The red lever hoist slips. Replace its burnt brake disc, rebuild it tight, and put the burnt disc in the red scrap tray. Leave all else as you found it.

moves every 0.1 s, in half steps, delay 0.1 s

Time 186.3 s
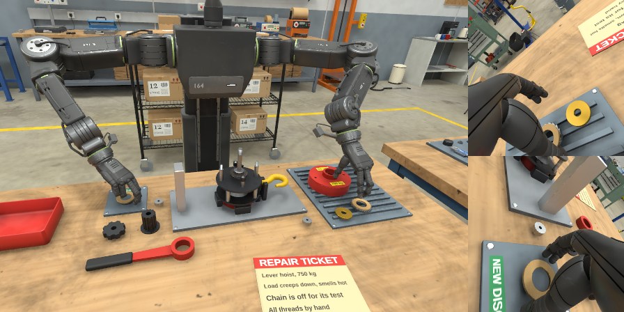C529 R431621404500600500590500456064t513501605i520578606m506577605r492534556l483533550e365540458 L577601403500600500451500587081t513510604i520413605m505413605r492466554l482467549e607533485

L362442509500464500500e446454408
Re500504500 L362442509500464500500e427426399
L362442509501464501500t500499500e404406395
L365442509503462500500e384394400
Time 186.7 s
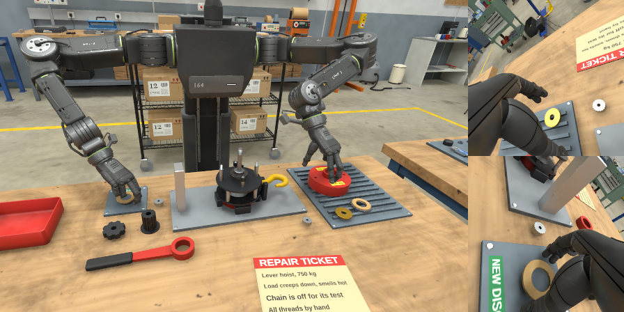C529 R431621404500600500590500456064t513501605i520578606m506577605r492534556l483533550e365540459 L557592404500600499436500577081t513508604i520413605m505413605r492466555l482467550e597523470

L365440509501462499500e364386410
L366440511501462499500e345386425
L366442511501464499500e337392443
L374446510500466500500e340408461
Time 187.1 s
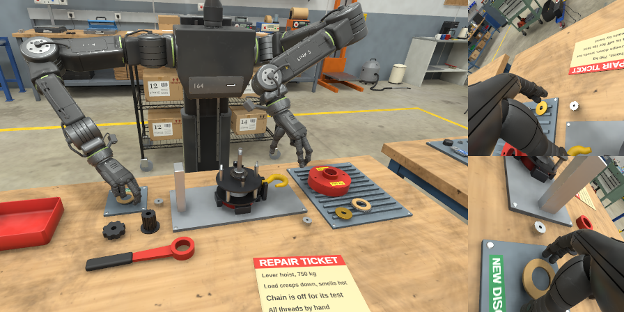C529 R431621404500600500590500456064t513501605i520578606m506577605r492534556l483533550e365540459 L532582405500600500420500560081t513508604i520413605m505413605r492466555l482467550e574505457

L383456509500468500500e350428475
L402484508500472500500e365452482
L420516508501478501500e389486479
L442554504501484501500e428532465
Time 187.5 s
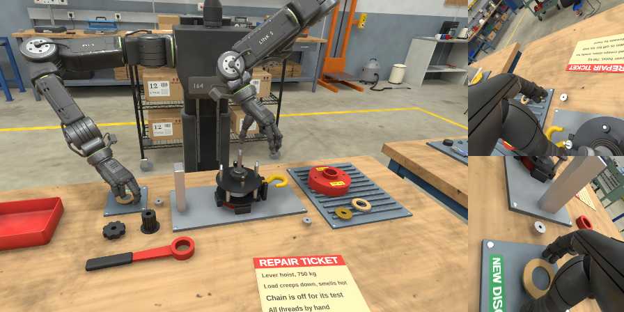C529 R431621404500600500590500456064t513501605i520578606m506577605r492534556l483533550e365540459 L517579406501600500412501548081t513508604i520413605m505413605r492466555l482467550e550495453

L462578502e459564458
L480584502500494500500e482572460
L493576504e493564469
L498564504e497554476
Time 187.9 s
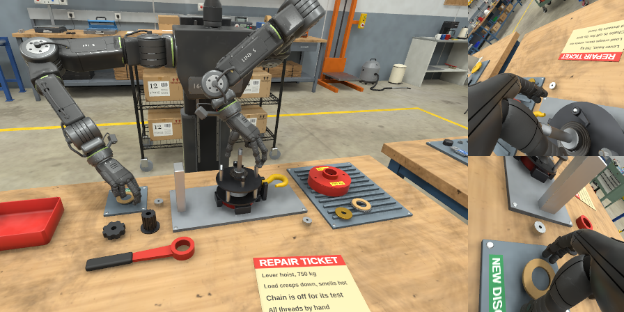C529 R431621404500600500590500456064t513501605i520578606m506577605r492534556l483533550e365540459 L512593406501600501410500543081t513508604i520413605m505413605r492466555l482467550e545505447

L501556504499500501500e499548482
L501544504e501538486
L500530503e502528490
L501516501
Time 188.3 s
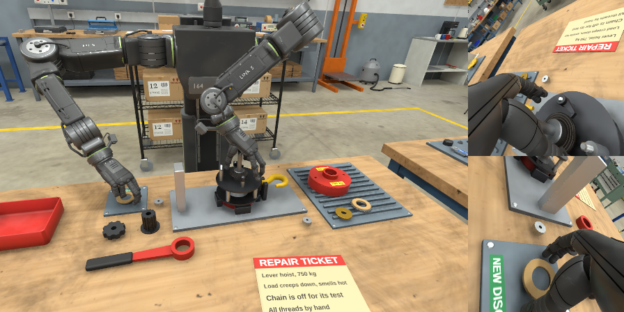C529 R431621404500600500590500456064t513501605i520578606m506577605r492534556l483533550e365540459 L512600406500600500410500543081t513508604i520413605m505413605r492466555l482467550e545512444

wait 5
L503500503
hold
hold
Lt500493501i500504500m500504500
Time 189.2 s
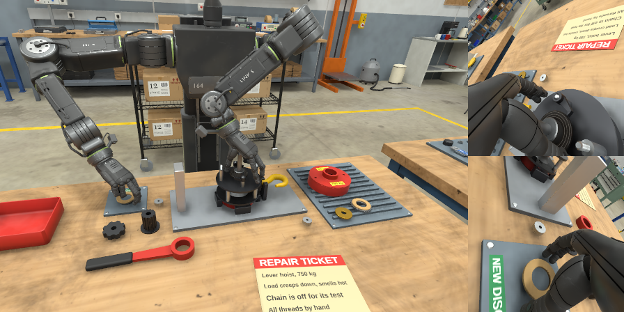C529 R431621404500600500590500456064t513501605i520578606m506577605r492534556l483533550e365540459 L512601407500600500410500543081t513507604i520414605m505413605r492466555l482467550e546513444

hold
Li500504500m500505500
Li500504500m500505500
Lt500501500i500505500m500505500
Lm500505500
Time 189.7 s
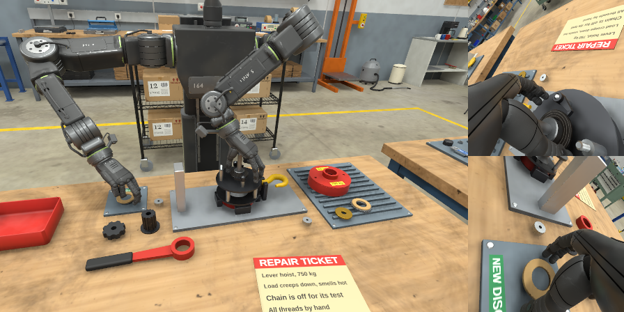C529 R431621404500600500590500456064t513501605i520578606m506577605r492534556l483533550e365540459 L512601407500600500410500543070t513502605i520420605m505420605r492466555l482467550e546513444

Li500504500m500505500
Li500505500m500505500
Lm500505500
Li500504500m500505500
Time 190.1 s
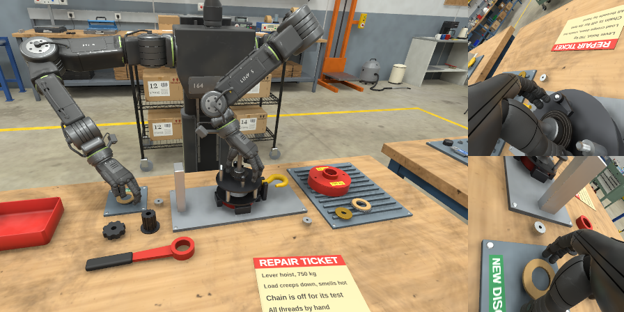C529 R431621404500600500590500456064t513501605i520578606m506577605r492534556l483533550e365540459 L512601407500600500410500543064t513503605i520426605m505427605r492466555l482467550e546513444

Li500505500m500505500
Lm500505500
Li500505500m500505500
Li500505500m500505500
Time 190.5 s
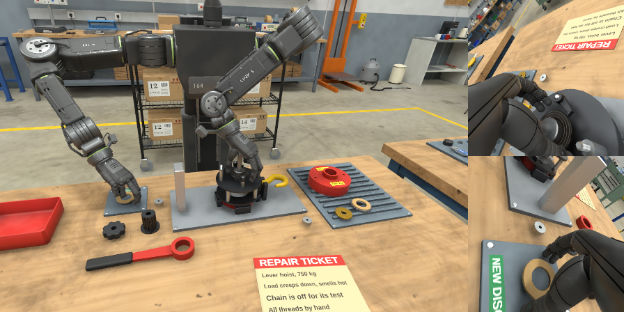C529 R431621404500600500590500456064t513501605i520578606m506577605r492534556l483533550e365540459 L512601407500600500410500543058t513503605i520432605m505433605r492466555l482467550e546513444

Li500505500m500505500
Li500505500m500505500
Li500505500m500505500
Li500505500m500505500
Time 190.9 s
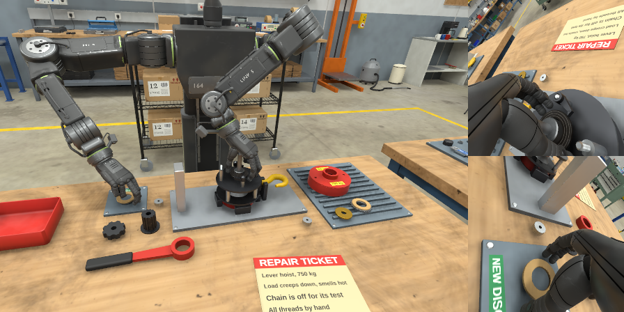C529 R431621404500600500590500456064t513501605i520578606m506577605r492534556l483533550e365540459 L512601407500600500410500543053t513503605i520438605m505439605r492466555l482467550e546513444

Li500505500m500505500
Li500505500m500505500
Li500505500m500506500
Li500506500m500500499
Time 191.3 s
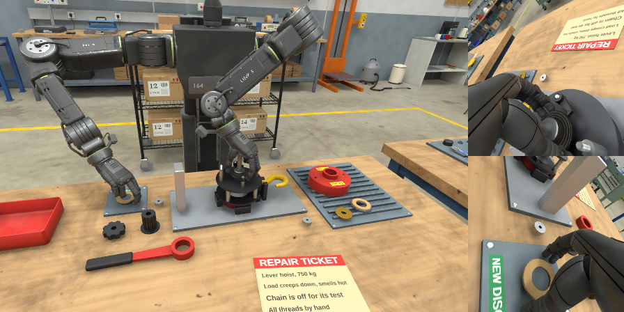C529 R431621404500600500590500456064t513501605i520578606m506577605r492534556l483533550e365540459 L512601406500600500410500543048t513504604i520445606m505443606r492466555l482467550e546513444

Li500506500
Lt500495501i500502499m500504498
Lt500489501i499504498m500507498r500500498l500500499
Lt500485501i499506497m500508498l501500498
Lr500500498
Lr500500498l501500498
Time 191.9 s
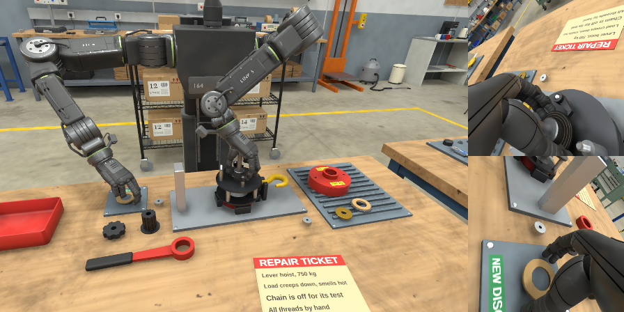C529 R431621404500600500590500456064t513501605i520578606m506577605r492534556l483533550e365540459 L512601407500600500410500543045t513502605i520445605m505444605r492466553l482467548e546513444

L501488504r500500498l500500498
L501470504r500500498e498480507
L501450504e498460515
L501434504m500508498r500500498l500499498e496448520
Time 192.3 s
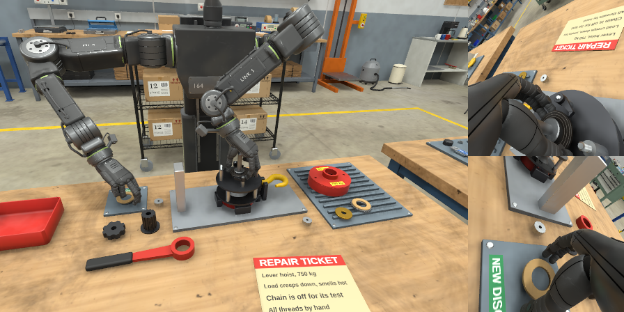C529 R431621404500600500590500456064t513501605i520578606m506577605r492534556l483533550e365540459 L512598407500600500410500543045t513502605i520445605m505444605r492466551l482467546e546510445

L501426501e497442524
L501422501e497442527
L501422501r500499498l500499498e496444528
L501422501e494444532
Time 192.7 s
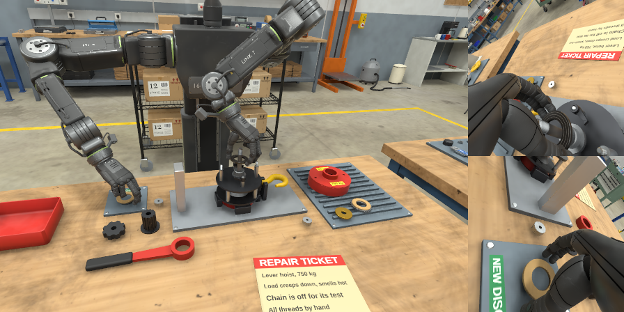C529 R431621404500600500590500456064t513501605i520578606m506577605r492534556l483533550e365540459 L512585407500600500410500543045t513502605i520445605m506444606r492466549l482466544e546500449

L513428502500502500500e498444534
L530440503500508500500e508444539
L559466500500514500500t501487502i499505499m499508497r499499499e529456535
L588498496500520500500e561480528
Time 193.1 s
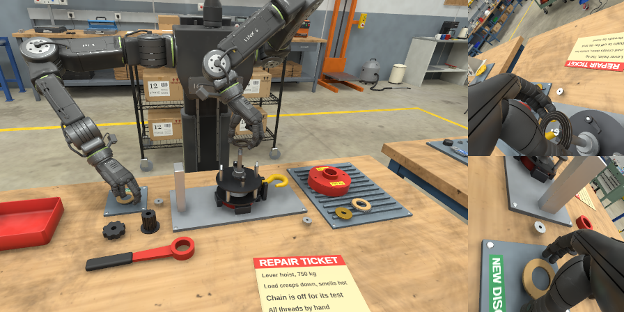C529 R431621404500600500590500456064t513501605i520578606m506577605r492534556l483533550e365540459 L515575406500600500411500545045t513502605i520446605m506444606r492465548l482465543e547490456

L612526495500524500500e591506520
L625540495500528500500e605518521
L633546495500530500500e609526525
L633548495500532500500e625546530
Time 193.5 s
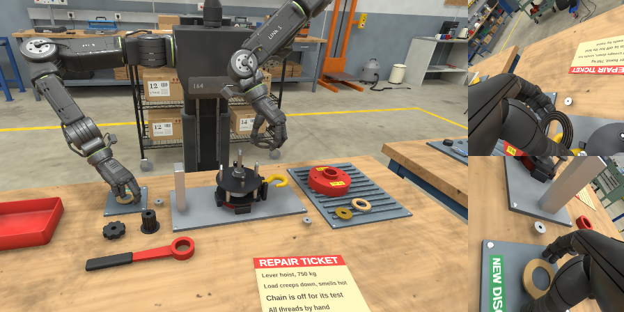C529 R431621404500600500590500456064t513501605i520578606m506577605r492534556l483533550e365540459 L533579405500600500418500557045t514503605i520445605m505444606r491464547l482465543e563492460

L632548496500532500500t499486501e641570539
L633548495500530500500e651594550
L636550495499530499500e644606563
L638550494499530499500e631612576
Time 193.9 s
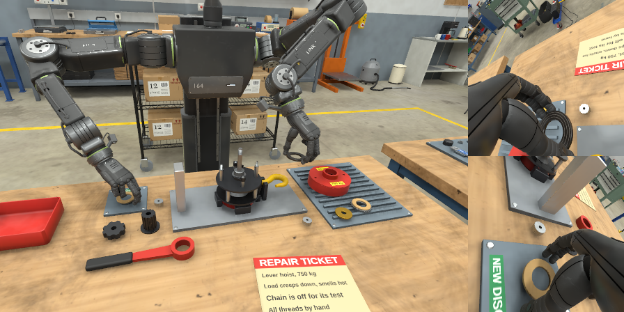C529 R431621404500600500590500456064t513501605i520578606m506577605r492534556l483533550e365540459 L557588404499600501432499573045t514502605i520445605m505444606r491464547l482465543e587504467

L636550495499530499500e615614585
L636548495499530499500e596606591
L639548495499530499500e576600590
L639548495497530500500e556582579
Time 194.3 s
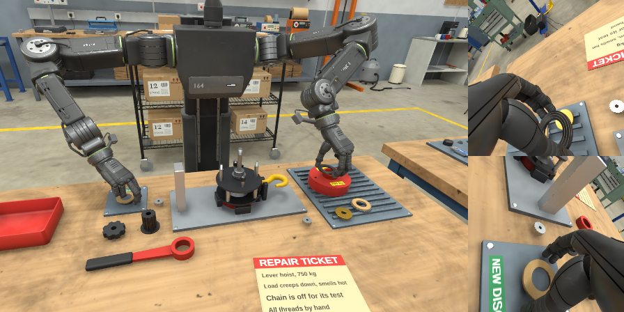C529 R431621404500600500590500456064t513501605i520578606m506577605r492534556l483533550e365540459 L576595403500600501444499583045t514502605i520445605m505444606r491464547l482465543e604522481

L638548494497530500500e539566567
L638548494497530500500t498487501e526552549
L636548492499530499500
L633548492499530499500
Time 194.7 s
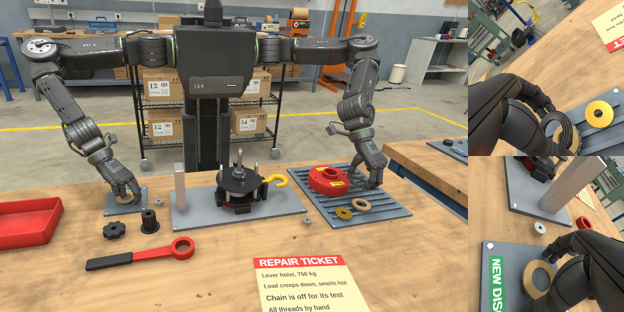C529 R431621404500600500590500456064t513501605i520578606m506577605r492534556l483533550e365540459 L602605401500600501461499592045t513503605i520446605m505444606r491464547l482465543e609532491

L618554493497526500500
L592568494497520500500
L558572496497514500500
L530564497
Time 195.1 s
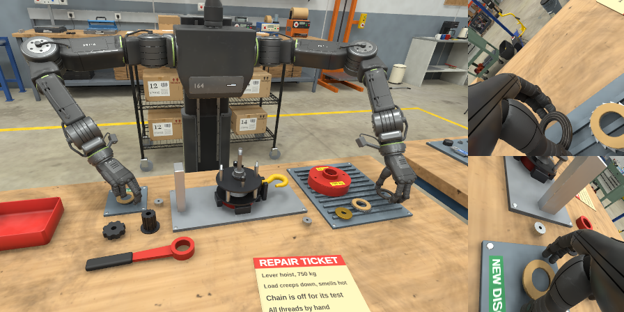C529 R431621404500600500590500456064t513501605i520578606m506577605r492534556l483533550e365540459 L618616401500600501474499597045t512503605i520446605m505444606r491464547l482465543e609537489

L511546498
L501524499
Lt501486501i499504499m500508496
hold
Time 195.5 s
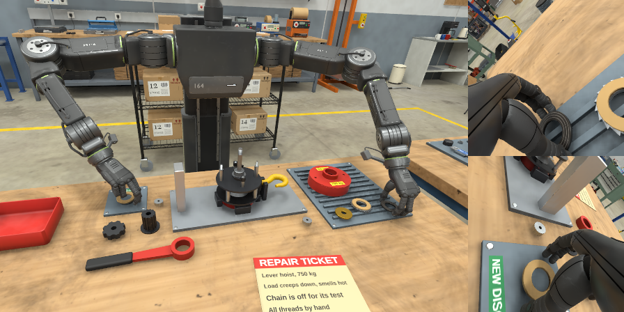C529 R431621404500600500590500456064t513501605i520578606m506577605r492534556l483533550e365540459 L620622400500600501475499597045t512503605i520446605m505445605r491464547l482465543e608540487

hold
hold
Rt500503500i500497500m500495500 Lt500493501i500502500m500503499
Lt500499500i500499500m500500501
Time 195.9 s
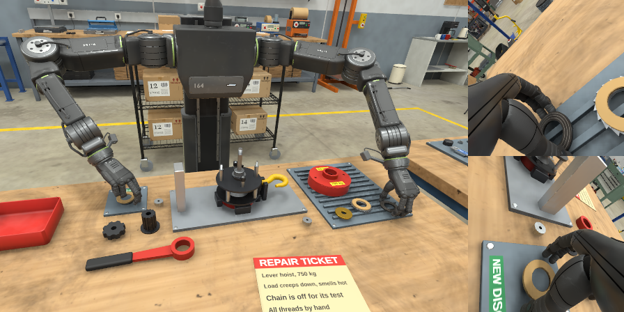C529 R431621404500600500590500456064t513501605i520578606m506577605r492534556l483533550e365540459 L620622400500600501475499597045t512504604i520446605m505445605r491464547l482465543e608540487

Rt500503500m500495500 Lt500501500m500499500
Rt500503500i500497500m500495500 Li500498500m500498500
Rt500503500m500495500 Lt500501500i500498500m500498499
Rt500503500i500497500m500495500 Lt500502500i500497500m500497500
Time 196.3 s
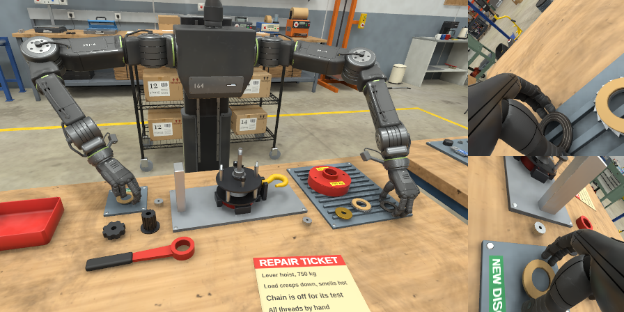C529 R431621404500600500590500456055t513504605i520574606m505570606r492534556l483533550e365540459 L620622400500600501475500597050t512506604i520444605m505443605r491464547l482465543e608541487

Rt500503500i500497500m500495500 Lt501505499i500487500m500487500r500500501l500500502
Rt500503500i500497500m500494500 Li500477500m500478500r500502505l500501503
Rt500499500i500497500m500499500 Li500476500m500477500r500501504l500502505
Ri500497500 Lt500501500
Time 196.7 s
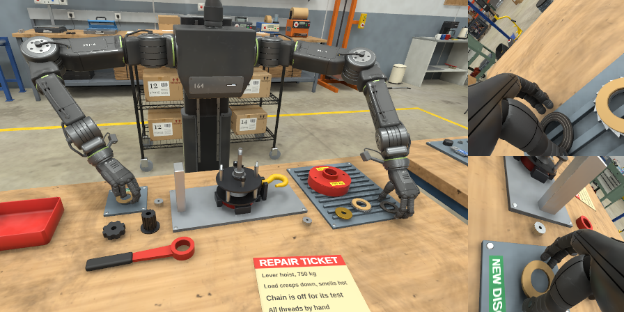C529 R431621404500600500590500456049t513506605i520570606m505566606r492534556l483533550e365540459 L620622400500600500475500597071t513510603i520427606m506427605r491465550l481466545e608541487

Ri500496500 Lr500500502l500500502
Rt500499500i500496500 Ll501500501
Ri500495500 Lr500500502l501500501
Ri500495500 Ll501500501
Ri500494500 Lr500500502l500500501
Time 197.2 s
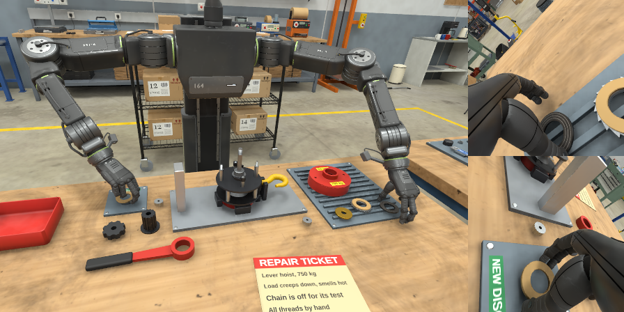C529 R431621404500600500590500456049t513504605i520564606m505566606r492534556l483533550e365540459 L620622400500600500475500597081t513510603i520416605m506416605r491465553l482467549e608540487

Rt500504500i500498499m500497499 Ll500500501
Rt500510500i500497499m500495499r500500498l500500499
Rt501516499i500496498m500493498l500500498 Lt499502499
Rt501514500i499494499r500500497 Lr500501501
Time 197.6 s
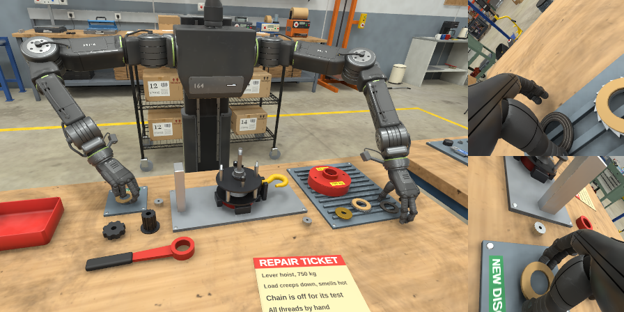C529 R431621404500600500590500456045t513506605i520564605m505564605r492534554l482533548e365540459 L620622400500600500475500597081t513510603i520416605m506416605r491466555l482467550e608540487

Rt501514499i499492499m500493499l501500498
R499488501r500500498l501500498 L500492503500498500500
R500472503r500500498 L500478503499492499500
R508446503r500500498l500500498 L490458504
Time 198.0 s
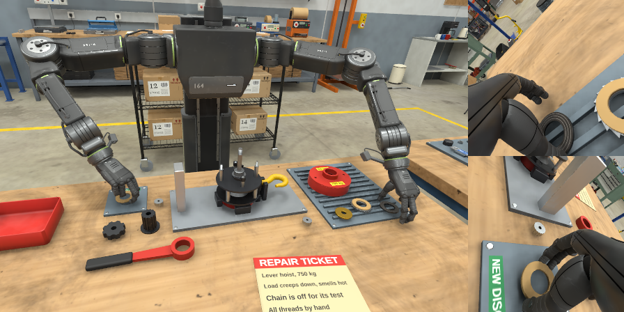C529 R431620404500600500590500456045t513506605i520563605m506564605r492534552l483533546e365540460 L620621400500600500474500597081t512511603i520416605m506416605r491467556l482467550e608540487

R522422504 L473438506t501500500
R545406505r500500498l500500498 L447438507500500500500
R571400506 L419458509501504501500
R589400506r499500498l500501499 L406480510501506501500t500499501
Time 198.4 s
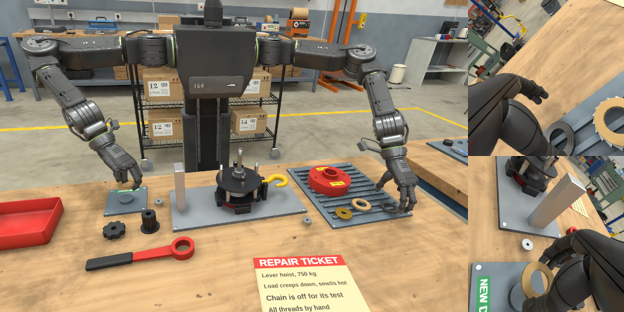C529 R437606404500600500590500456045t513505605i520563605m506564605r492534550l483533544e364538461 L613612401501600500472500596081t513511603i520416605m506416605r491467556l482467550e610536491

R599402505 L409494510t500498501
R604406508 L432498508499504501500t500497501
R609414509r500501499l500501499e549462423 Lt500496501
R618426511 L484498504t500495501
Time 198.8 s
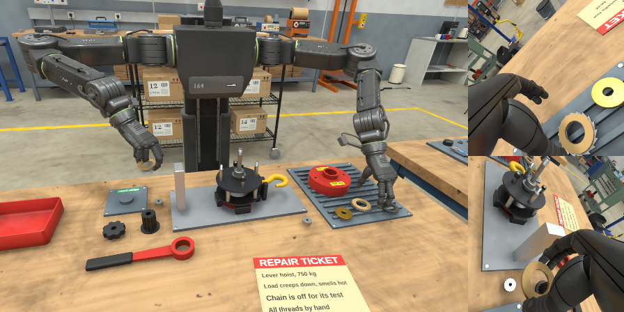C529 R454590405500600500590500456045t513505605i520563605m506564605r491534548l482534544e369534451 L601611402501600500475501597079t513508604i520416605m506416605r491467556l482467550e610536492

R626442510
R631454510 L499500501
R634460511
R634462511i499493499r500501499l500501500e607458413
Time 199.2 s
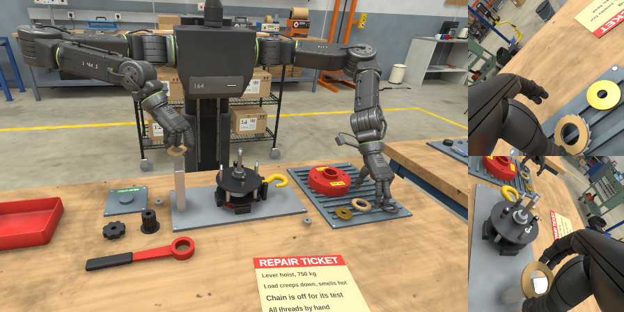C529 R475582406499600500590501456045t513505605i520563605m506564605r492535548l482534543e383527435 L600611402500600500475500597076t513505604i520416605m506416605r491467556l482467550e610536492

R635462512
R633464512
R630466512
R614484510
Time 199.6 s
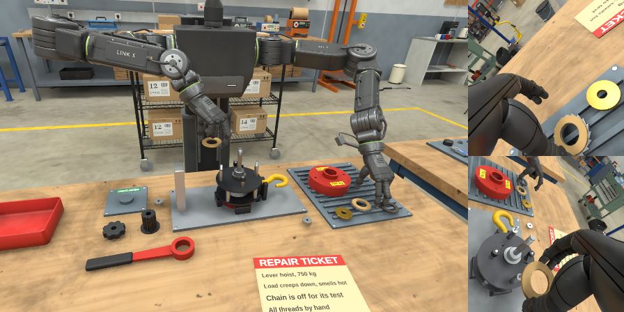C529 R498576408499600500590501456045t513506605i520563605m506564605r492535547l482535543e402521423 L600611402500600500475500597076t513505604i520416605m506416605r491467556l482467550e610536492

R592514509
R561544507e566516475
R530564503
R508572500
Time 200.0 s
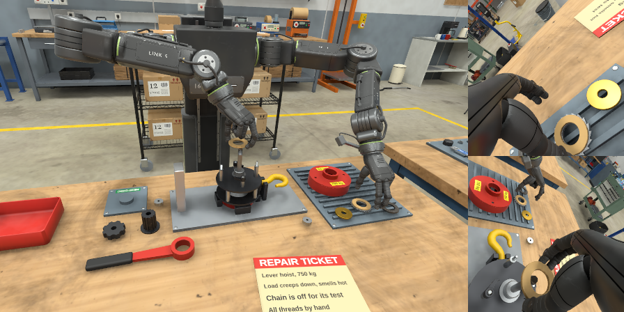C529 R511580409499600500590501456045t513506605i520563605m506564605r492535547l482535543e415522418 L600611402500600500475500597076t513505604i520416605m506416605r491467556l482467550e610536492

R499576501
R497568503
R497554503
R499534501
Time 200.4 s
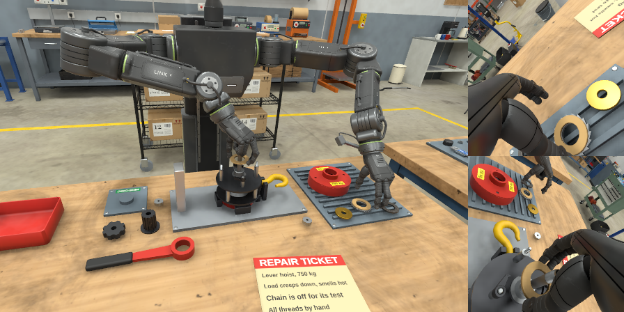C529 R511592409500600500590500456045t513506605i520563605m506564605r492535547l482535543e416529416 L600611402500600500475500597076t513505604i520416605m506416605r491467556l482467550e610536492

R497516500
hold
hold
hold
hold
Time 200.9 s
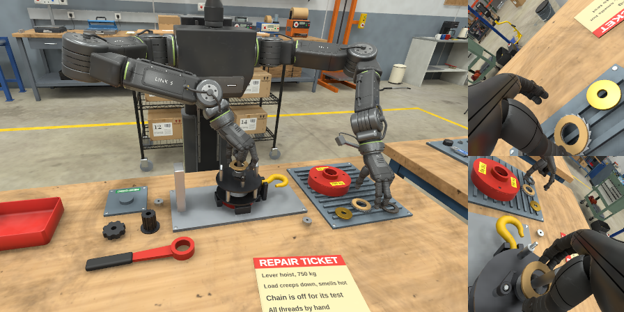C529 R511594409500600500590500456045t513506605i520563605m506564605r492535547l482535543e416531416 L600611402500600500475500597076t513505604i520416605m506416605r491467556l482467550e610536492

hold
hold
R496500501 L494496503
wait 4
R499510501 L496518501501500499500
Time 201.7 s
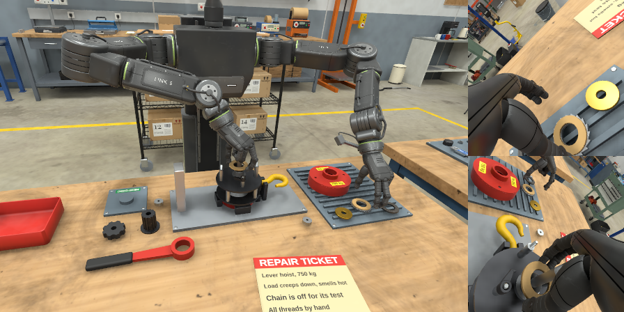C529 R510594409500600500590500456045t513506605i520563605m506564605r492535547l482535543e416531416 L600611402500600500475500597076t513505604i520416605m506416605r491467556l482467550e610536492

R500520500497498500500t501514499m500493497r500501500 L496536501
R500528500 L496550501
R500526500 L496550501
R500518503500500500500 L497538503
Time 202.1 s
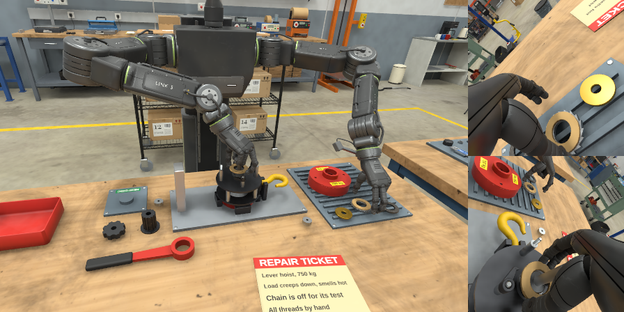C529 R511598408500600499590500457045t513505604i520563605m506563604r492536547l482535543e417533416 L599618402500600500475500597076t513505604i520416605m506416605r491467556l482467550e609539490

L497526503
R497504503 L497514503
R497500503
hold
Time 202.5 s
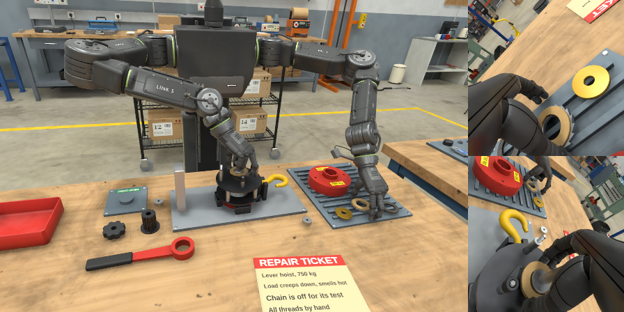C529 R511599408500600499590500457045t513505604i520563605m506563604r492536547l482535543e417534416 L599622402500600500475500597076t513505604i520416605m506416605r491467556l482467550e609541489

hold
hold
Rt500507500i500497499m500497499 Lt500495500i500505500m500505500
Rt501500500i500499500m500499500
Rt500499500i500501500m500501500 Lt500497500i500505500m500505500
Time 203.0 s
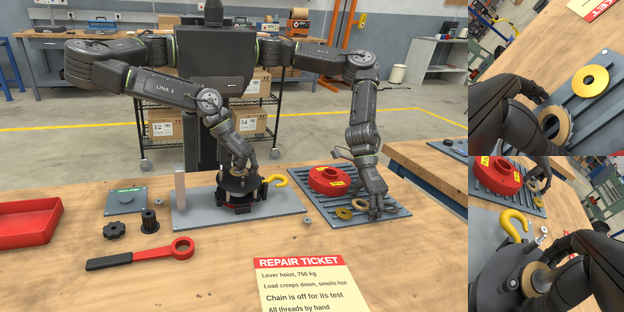C529 R511599408500600499590500457046t513505604i520564605m506564604r492536547l482535543e417534416 L599622402500600500475500597069t513502604i520421605m506420605r491467556l482467550e609541489

Rt500498500i500502500m500501500 Lt500502500i500504500m500505500
Rt500498500i500502500m500502500 Li500505500m500505500
Rt500497500i500503500m500503500 Lm500505500
Rt500493500i500512500m500512500r500498502l500498502 Li500504500m500505500
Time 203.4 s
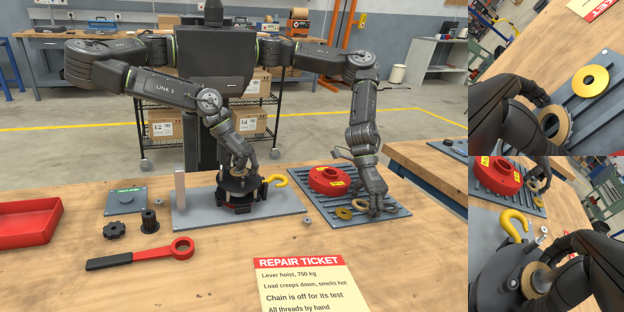C529 R511599408500600499590500457053t513502604i520567605m506567605r492536547l482535543e417534416 L599622402500600500475500597065t513504604i520426605m505426605r491467556l482467550e609541489

Rt500496500r500499503l500499502 Li500505500m500505500
Rt500499500r500498506l500498504 Lm500505500
Rt500503500l500500503 Li500505500m500505500
Rm500501501r500500503l500500502 Li500505500m500505500
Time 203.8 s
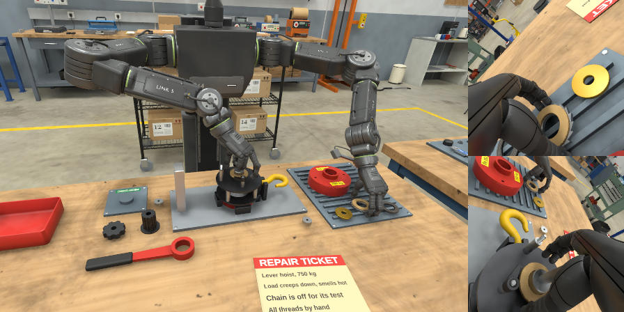C529 R511599408500600499590500457065t513500604i520577605m506577605r492534553l482534547e417534416 L599622402500600500475500597059t513504604i520432605m505432605r491467556l482467550e609541489

Rr500500502l500500501 Li500505500m500505500
Rr500500502l501499503 Li500505500m500505500
Li500505500m500505500
Rl500500501 Lt500498500i500501500m500501500
